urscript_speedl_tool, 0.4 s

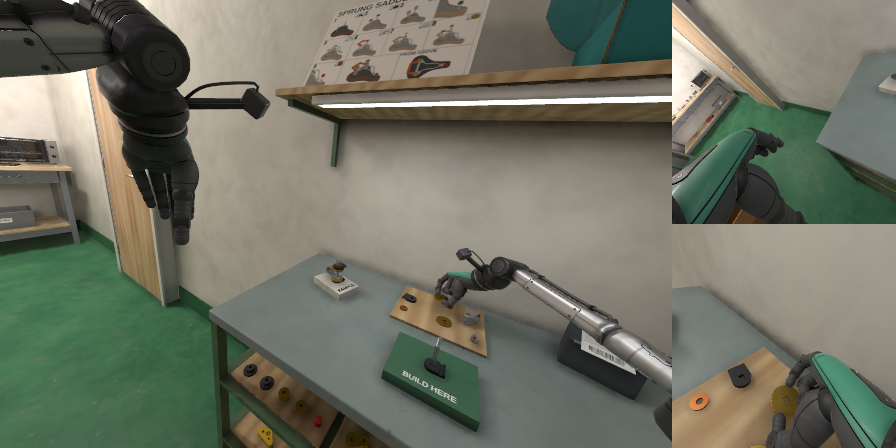R 361 381 601, -40 91 5, 12 0 99, 23, tips 17 21 107, 17 72 108, 6 45 62, -10 42 55, -22 42 51. L -219 115 324, 0 100 0, 52 0 -86, 96, tips 15 12 123, 21 -106 124, 4 -106 125, -13 -107 122, -28 -104 102. Base. Camera 1278, 3 27 96, 99 -10 0

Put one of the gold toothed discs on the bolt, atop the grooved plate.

speedl(in_tool([0.113, -0.233, -0.061, 0.17, 0.01, -0.40]), a=5) # right
rq_move(233) # right
set_thumb([0.002, 0.022, -0.010]) # right
set_index([0.003, -0.023, -0.012]) # right
set_middle([0.000, 0.000, 0.000]) # right
set_ring([-0.001, 0.004, 0.000]) # right
set_little([0.000, 0.000, 0.000]) # right
speedl(in_tool([0.000, 0.000, 0.000, 0.00, 0.00, 0.00]), a=5) # left
rq_move(0) # left
set_thumb([0.000, 0.000, 0.000]) # left
set_index([0.000, 0.000, 0.000]) # left
set_middle([0.000, 0.000, 0.000]) # left
set_ring([0.000, 0.000, 0.000]) # left
set_little([0.000, 0.000, 0.000]) # left
set_base([0.000, 0.000, 0.000])
